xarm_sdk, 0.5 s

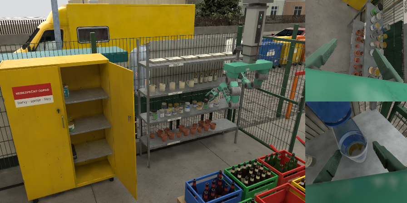R 744 -430 1251, 76 -20 -62, -25 -97 0, 90. L 300 317 1124, 36 61 -71, 93 -13 36, 104. Base. Camera -2123 2189 2238, 85 -37 -36, -40 -92 0
right.set_servo_cartesian([743.9, -429.8, 1250.5, 179.8, -51.8, -14.2])
right.set_gripper_position(736)
left.set_servo_cartesian([299.9, 317.1, 1124.3, 153.1, -37.6, 99.4])
left.set_gripper_position(850)
base.move(0.0, 0.0, 0.0)

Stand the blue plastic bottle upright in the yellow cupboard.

right.set_servo_cartesian([763.8, -434.5, 1248.1, 179.9, -52.0, -14.3])
left.set_servo_cartesian([299.8, 317.2, 1124.2, 153.1, -37.7, 99.4])
